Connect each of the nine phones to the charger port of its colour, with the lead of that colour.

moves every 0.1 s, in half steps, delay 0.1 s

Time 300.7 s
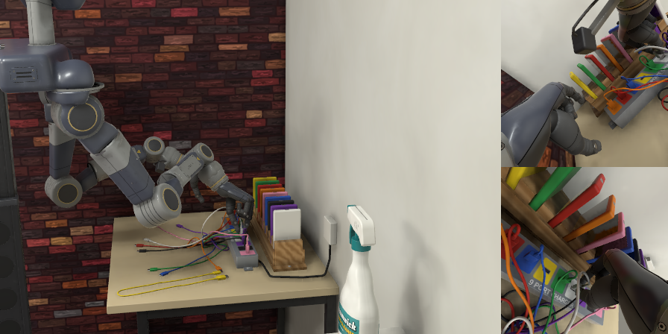C515 R492665706505596472599498510000t516537624i517555626m507545562r490543556l478542551e441626642 L469655758543590505410542510050t515498624i515409625m506456574r490459566l479461560e359640724

R499500497506500501500
R499502493513498502500
R499502488520498501500
R498502486524508500500
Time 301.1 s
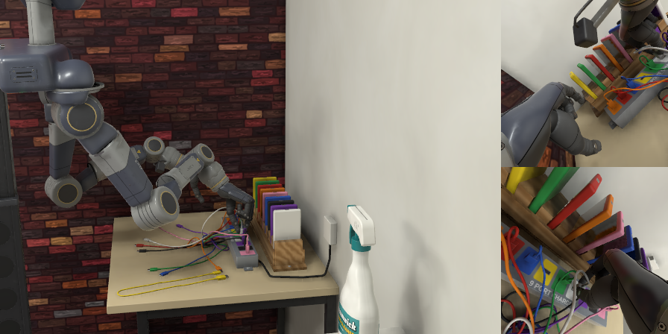C515 R492665706504598479599498511000t516537624i517555626m507545562r490543556l478542551e440627640 L469655758543590505410542510050t515498624i515409625m506456574r490459566l479461560e359640724

R498504486525516499500
R496508489520510494500 L498500499
R495510493511500492500
R498510499496496503500
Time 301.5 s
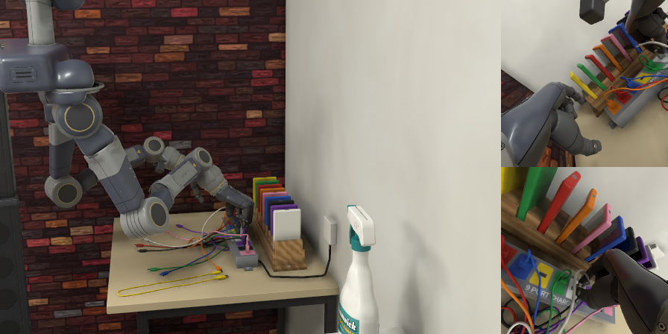C515 R492665705506600495600494504000t516537624i517555626m507545562r490543556l478542551e434632634 L469655758543590505410542510050t515498624i515409625m506456574r490459566l479461560e359640724

R503510504487498514500
R502510501492500507500
R496508498501500498500t503511497
R494508495504500495500
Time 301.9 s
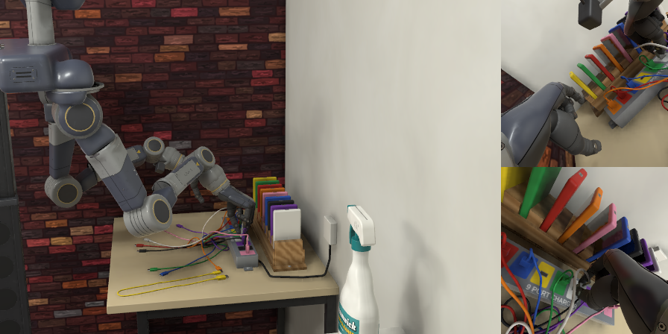C515 R492666705503600491600498506000t515537624i517555626m507545562r490543556l478542551e436631636 L469655758543590505410542510050t515498624i515409625m506456574r490459566l479461560e359640724

hold
hold
hold
R495512496502500496500t503513495i502485494m500500501e494504488
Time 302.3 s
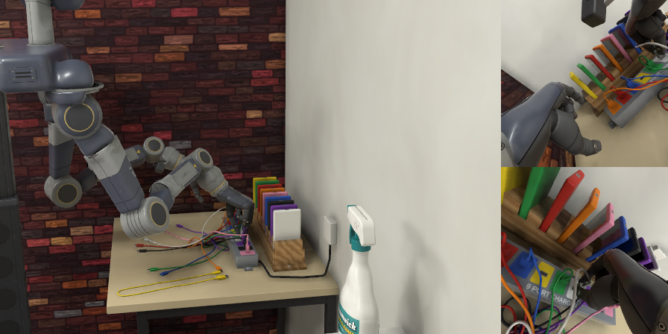C515 R492666705505600493600495506000t516537624i517555626m507545562r490543556l478542551e434632635 L469655758543590505410542510050t515498624i515409625m506456574r490459566l479461560e359640724

R494516495505500494500t504523490i504476488r500500501l501499501
R496520494505500504500t505529486i505471484
R502522496501500516500r499500500
R498522499493500505500i506471484l500500499
